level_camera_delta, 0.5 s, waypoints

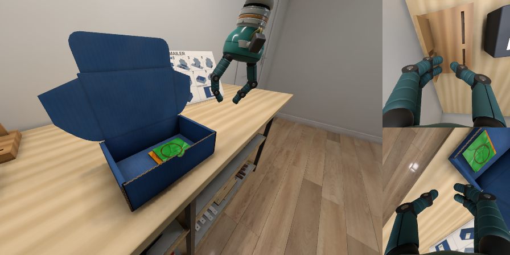R 99 98 340, -17 98 0, -98 -18 -1, 30, tips 0 -24 145, 12 22 147, -12 23 146. L -613 86 230, -8 99 9, 55 12 -83, 14, tips 0 16 146, 12 -14 147, -12 -15 147. Base. Head 0 30. Camera 247, 0 50 87, 100 0 0

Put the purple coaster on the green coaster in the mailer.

R500500500500500500501t500500500i500500500m500501500 L415523508504478500499t500500500i500500500m500500500 B500500500
